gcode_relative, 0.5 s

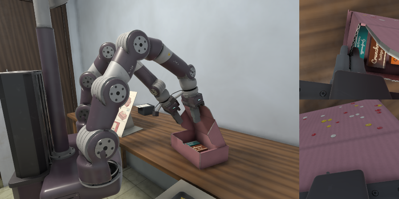R 506 -85 187, 28 1 -96, 1 -100 0, 0. L 497 49 142, 55 1 -83, 0 -100 -1, 7. Base. Camera 21 -713 446, 37 91 -20, 92 -38 -3

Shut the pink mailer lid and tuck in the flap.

T1 G91 G1 X-5.7 Y0.1 Z-5.1
T2 G91 G1 X-10.7 Y-0.5 Z9.3 A0.0 B0.0 C0.0 S19.9
